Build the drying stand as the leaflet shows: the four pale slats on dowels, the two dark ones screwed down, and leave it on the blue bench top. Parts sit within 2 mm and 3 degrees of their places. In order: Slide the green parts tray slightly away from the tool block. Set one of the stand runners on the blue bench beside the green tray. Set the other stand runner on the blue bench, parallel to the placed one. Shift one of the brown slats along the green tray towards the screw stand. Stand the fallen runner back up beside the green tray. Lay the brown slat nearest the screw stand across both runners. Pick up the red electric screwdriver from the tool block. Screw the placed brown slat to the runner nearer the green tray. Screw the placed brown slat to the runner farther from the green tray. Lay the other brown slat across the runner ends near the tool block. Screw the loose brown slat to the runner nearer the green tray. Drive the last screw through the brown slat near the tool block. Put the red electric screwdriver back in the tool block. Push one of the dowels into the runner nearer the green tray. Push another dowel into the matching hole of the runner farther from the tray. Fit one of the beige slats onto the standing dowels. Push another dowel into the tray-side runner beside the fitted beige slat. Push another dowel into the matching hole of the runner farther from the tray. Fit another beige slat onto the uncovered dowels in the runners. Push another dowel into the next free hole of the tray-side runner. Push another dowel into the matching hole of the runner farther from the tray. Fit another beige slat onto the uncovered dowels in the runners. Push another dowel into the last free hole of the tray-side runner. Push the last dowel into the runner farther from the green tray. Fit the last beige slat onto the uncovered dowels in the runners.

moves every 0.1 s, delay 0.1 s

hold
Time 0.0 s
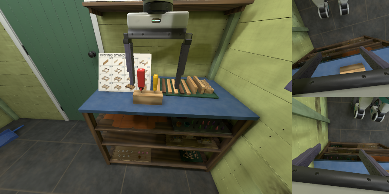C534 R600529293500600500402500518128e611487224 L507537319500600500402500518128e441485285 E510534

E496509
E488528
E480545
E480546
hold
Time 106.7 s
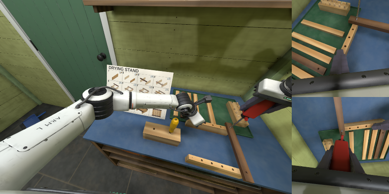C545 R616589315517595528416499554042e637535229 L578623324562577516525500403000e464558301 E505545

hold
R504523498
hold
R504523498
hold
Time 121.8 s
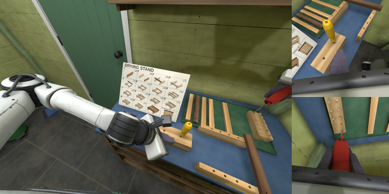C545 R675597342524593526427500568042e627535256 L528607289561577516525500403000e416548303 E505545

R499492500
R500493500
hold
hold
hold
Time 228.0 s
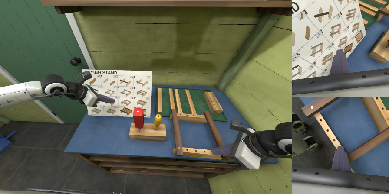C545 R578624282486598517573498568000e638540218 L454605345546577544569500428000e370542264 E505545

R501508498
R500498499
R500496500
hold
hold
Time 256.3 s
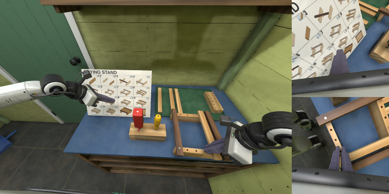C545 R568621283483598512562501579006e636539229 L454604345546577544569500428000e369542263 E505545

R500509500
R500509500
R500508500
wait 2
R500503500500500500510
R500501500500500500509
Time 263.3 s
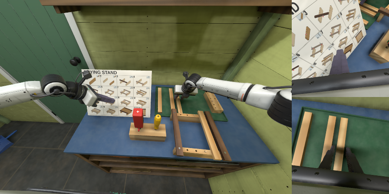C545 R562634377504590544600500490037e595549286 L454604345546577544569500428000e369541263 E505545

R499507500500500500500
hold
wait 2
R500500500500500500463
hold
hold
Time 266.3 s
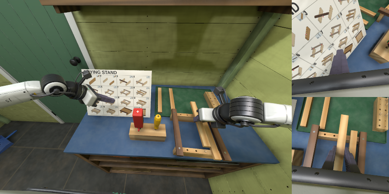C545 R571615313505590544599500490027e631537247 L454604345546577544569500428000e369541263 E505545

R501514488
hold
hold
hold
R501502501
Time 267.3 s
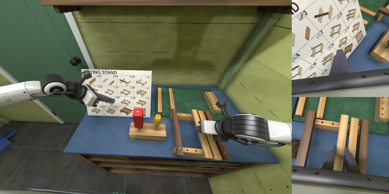C545 R572622309505590544599500490027e632540246 L454604345546577544569500428000e370541263 E505545

hold
hold
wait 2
R502512497497500500500
R503517496496501500500
R503520495495501500500
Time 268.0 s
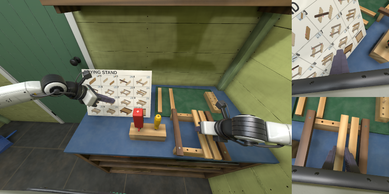C545 R572623309505590543599500490027e632540246 L454604345546577544569500428000e370542263 E505545

R504522494494501500500
R504522494
hold
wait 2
R502511497497501500510
R501502500500500500505
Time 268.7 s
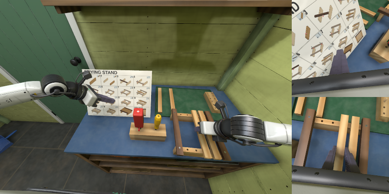C545 R572624310505590543599500490027e632541247 L454605345546577544569500428000e370542264 E505545

R500500500
hold
hold
R500499500
R500495500e499495502
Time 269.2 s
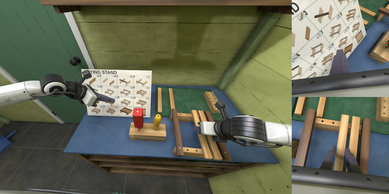C545 R571624309505590543599500490032e632541246 L454604345546577544569500428000e370541263 E505545

R500490500e500493500
R499486500
R500486500
R500491500
hold
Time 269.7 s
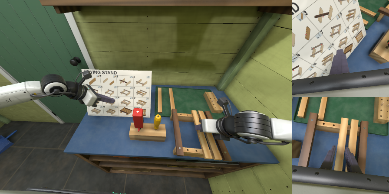C545 R571619309505590543599500490032e632538245 L454605345546577544569500428000e369541263 E505545

hold
hold
R510495512501500500484
R520490525503501500500
R526493534503501500500
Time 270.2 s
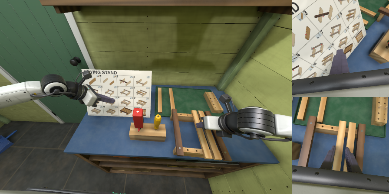C545 R575615314505589545599500489032e633538243 L454605345546577544569500428000e370541263 E505545

R530499537502501499500
R532502540503501499500e499496501
R532502540503500500500
R532501540503500500500
R531502539503501499500
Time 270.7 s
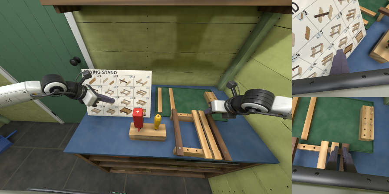C545 R593616336506587549599500488016e632536245 L454604345546577544569500428000e369541263 E505545

R531503539503501499500
R532503539503501500500
R532502539503501500500
R531502540504500499500
R531502540504500499500e489502522
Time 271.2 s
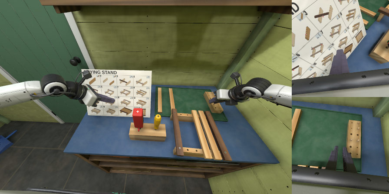C545 R609617355507585552599500487016e629538251 L454604345546577544569500428000e369541263 E505545

R532503539503501499500
R532503540503501499500
R530505538503501500500
R525511531503501500500
R518516523
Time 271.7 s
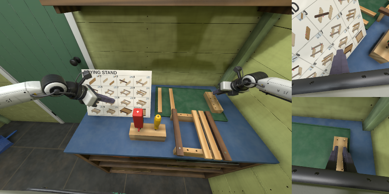C545 R627620377508582557599501486016e619544267 L454605345546577544569500428000e369541263 E505545

R509513512502500499500
R502505504
hold
hold
R500509501499501500500
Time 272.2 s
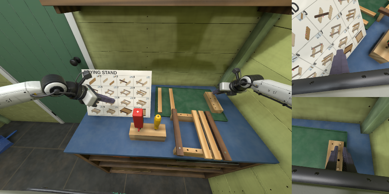C545 R629623381508581558599500486016e616547270 L454605345546577544569500428000e369542263 E505545

R499517501
R498514500
hold
hold
R500500500
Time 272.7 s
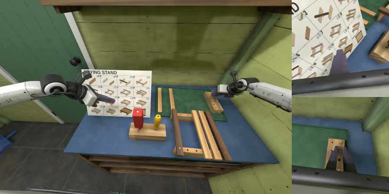C545 R629628381509581558599500485016e615549271 L454605345546577544569500428000e369542263 E505545

R500500500500500500484
hold
R500500500
hold
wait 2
R500493500
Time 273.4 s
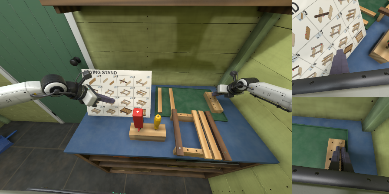C545 R629628381509581558599500485006e614549271 L454605345546577544569500428000e369541263 E505545

R500486500
R500483500
R499484499500499500500
R490484494500493500500
R480484487500488500500
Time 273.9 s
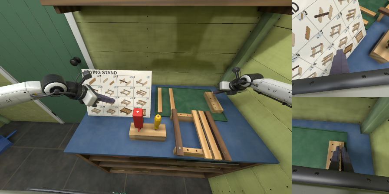C545 R629621381509581558599500485006e616546270 L454605345546577544569500428000e369541263 E505545

R468487478500486500500
R459491471500485501500
R455494468500485501500
R454495467499484500500e514492477
R454496467499483500500e511492481
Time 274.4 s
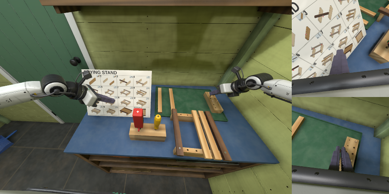C545 R608615367492581558599499514006e627540255 L454605345546577544569500428000e369542263 E505545

R454495468499483501500
R454495467499483501500
R455495467499483501500
R455495467500483501500
R454496467500483500500
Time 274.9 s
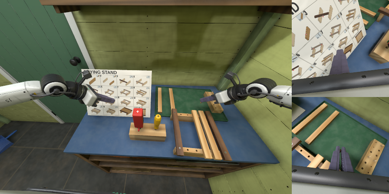C545 R583611349474581553590500544006e631539246 L454604345546577544569500428000e369541263 E505545

R456499468499484500500
R460503471499485501500
R474513480499488501500
R488522491500492500500e498504505
R496517498500496500500e498502505
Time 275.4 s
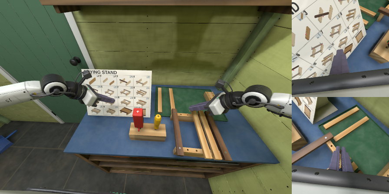C545 R564614335462581544575500566006e632540246 L454604345546577544569500428000e370541263 E505545

hold
hold
hold
R501502500
R501504499
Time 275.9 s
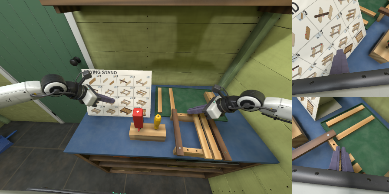C545 R564617334461581543574500568006e631540247 L454604345546577544569500428000e369541263 E505545

R501507499
R500508500
R500511501
R500513500
R501512500
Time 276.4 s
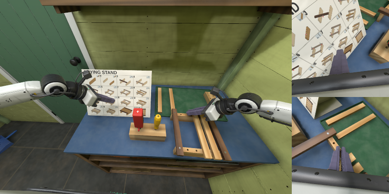C545 R564621335460581543574500568006e631542247 L454604345546577544569500428000e370542263 E505545

hold
hold
hold
R500505500499500499510
R500501500499500499509
hold
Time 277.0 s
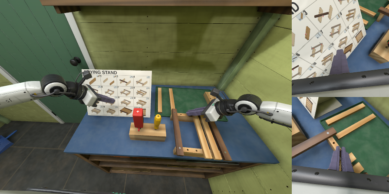C545 R564621334460581544574500568006e631542247 L454605345546577544569500428000e370541263 E505545

R500500500499500500500
hold
hold
R500496500
R500493500499500499500
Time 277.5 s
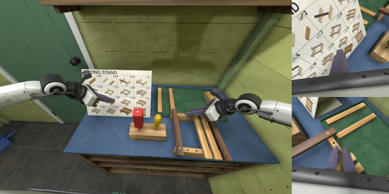C545 R564621334460581543574500568015e631542247 L454604345546577544569500428000e369541263 E505545

R500494501494500494500
R498496502490500490500
R498497502492500493500
hold
hold
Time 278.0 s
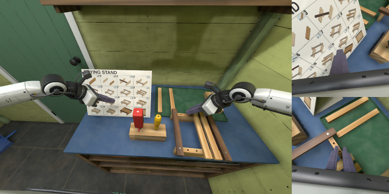C545 R563619335469589533574501568015e628539254 L454604345546577544569500428000e370541263 E505545

hold
hold
hold
R500501500
hold
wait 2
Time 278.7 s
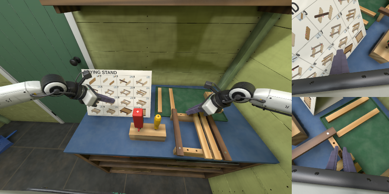C545 R563619335469589534574500568015e628539254 L454604345546577544569500428000e369541263 E505545

R499500500500500500485
hold
hold
hold
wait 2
R501503499497500497500
